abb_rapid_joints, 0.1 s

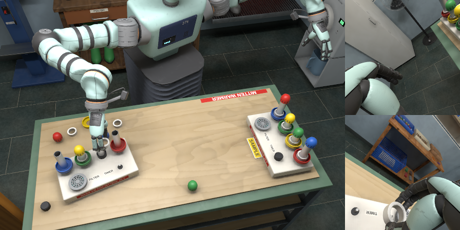R joints 118 113 -98 110 101 -89 88, 480 -505 1034, 0 0 -100, 77 -63 0, 29, tips 13 18 104, 20 60 105, 5 59 105. L joints 97 95 -65 103 -116 84 -169, 553 359 1072, 0 0 -100, -100 0 0, 81, tips 13 10 103, 18 -89 104, 3 -90 105. Torso joints 174. Base. Camera 1020 -585 1806, -52 33 -79, 53 85 0
T_ROB_R: MoveAbsJ [118.5,113.0,-97.9,109.7,101.0,-88.6,88.5], vmax, fine, tool0;
T_ROB_R: g_MoveTo 28.7;
T_ROB_R: Set_thumb [13.0,18.3,104.2];
T_ROB_R: Set_index [19.7,60.0,105.2];
T_ROB_R: Set_middle [5.0,59.1,105.1];
T_ROB_L: MoveAbsJ [97.5,95.0,-65.1,103.1,-116.0,83.6,-169.0], vmax, fine, tool0;
T_ROB_L: g_MoveTo 80.6;
T_ROB_L: Set_thumb [12.7,10.3,103.3];
T_ROB_L: Set_index [17.8,-89.0,104.3];
T_ROB_L: Set_middle [3.4,-89.5,105.3];
Set_torso [173.6];
Set_base [0.0,0.0,0.0];

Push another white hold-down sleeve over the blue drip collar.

T_ROB_R: MoveAbsJ [122.8,117.0,-101.1,105.1,101.9,-90.3,83.8], vmax, fine, tool0;
T_ROB_R: g_MoveTo 13.7;
T_ROB_R: Set_thumb [13.1,34.3,100.2];
T_ROB_R: Set_index [18.8,51.3,103.2];
T_ROB_R: Set_middle [4.6,51.4,102.0];
T_ROB_L: MoveAbsJ [97.7,95.0,-65.0,103.0,-116.1,83.9,-169.1], vmax, fine, tool0;
Set_torso [172.6];
Set_base [-0.1,0.1,0.0];
